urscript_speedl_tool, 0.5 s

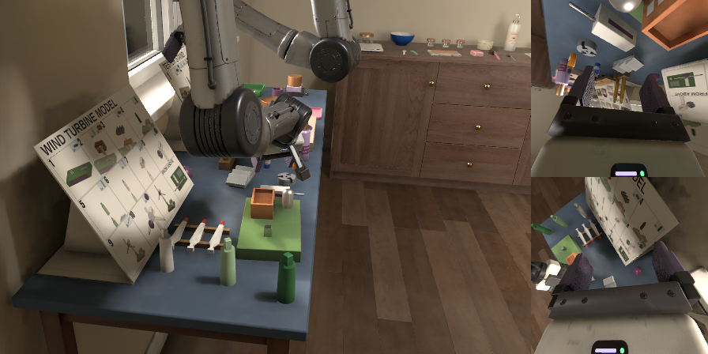R -183 248 1171, -40 65 -64, -85 0 53, 94. L 28 466 1069, -17 83 53, -94 3 -35, 72. Base. Camera 581, 1 43 90, 100 -3 0

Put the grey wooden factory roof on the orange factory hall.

speedl(in_tool([0.000, 0.000, 0.000, 0.00, 0.00, 0.00]), a=5) # right
rq_move(0) # right
speedl(in_tool([-0.027, 0.009, 0.021, -0.12, -0.29, 0.66]), a=5) # left
rq_move(61) # left
set_base([0.000, 0.000, 0.000])
